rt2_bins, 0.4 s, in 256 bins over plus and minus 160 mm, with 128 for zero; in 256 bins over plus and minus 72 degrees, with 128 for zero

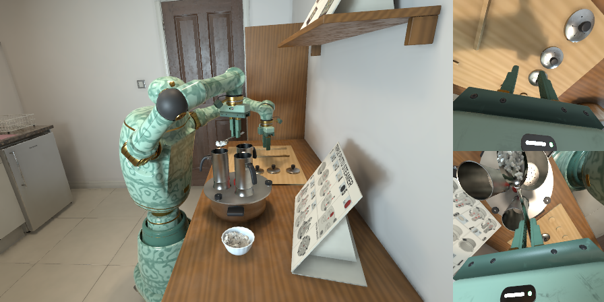R 454 -87 1124, 0 0 -100, -96 30 0, 10. L 529 285 948, 0 0 -100, 48 -88 0, 40. Base. Camera 694 -1002 1388, -28 90 -33, 96 27 -6

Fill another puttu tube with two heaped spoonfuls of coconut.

0 109 150 123 129 128 140 255 128 128 128 128 128 128 162 128 128 128
